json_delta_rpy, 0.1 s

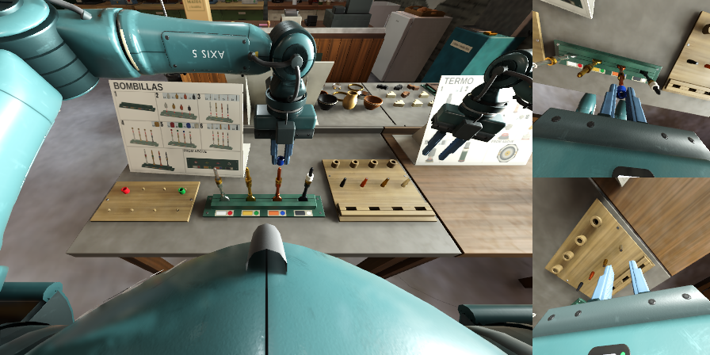R 476 -468 160, 0 0 -100, -50 -86 0, 28. L 406 -32 205, 0 0 -100, 1 -100 0, 17. Base. Head 0 50. Camera 106 0 492, 64 0 -77, 0 -100 0

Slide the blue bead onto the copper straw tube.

{"left": {"position": {"x": -0.3, "y": 0.1, "z": -4.8}, "grip": 0.09}}
